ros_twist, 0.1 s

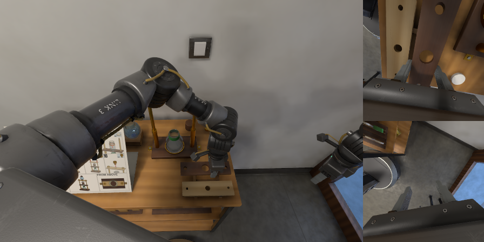R 562 -358 122, 0 0 -100, 84 -54 0, 62. L 477 26 58, 0 0 -100, 92 38 0, 57. Base. Head 21 49. Camera 123 27 747, 61 23 -76, 36 -93 0

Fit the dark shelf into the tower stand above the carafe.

right_twist: {linear: {x: 0.000, y: 0.000, z: 0.000}, angular: {x: 0.00, y: 0.00, z: 0.00}}
right_gripper: {position: 0.062}
left_twist: {linear: {x: -0.003, y: 0.089, z: 0.201}, angular: {x: 0.00, y: 0.00, z: 0.00}}
left_gripper: {position: 0.047}
cmd_vel: {linear: {x: 0.000, y: 0.000}, angular: {z: 0.00}}
head: {pan: 0.00, tilt: 0.00}
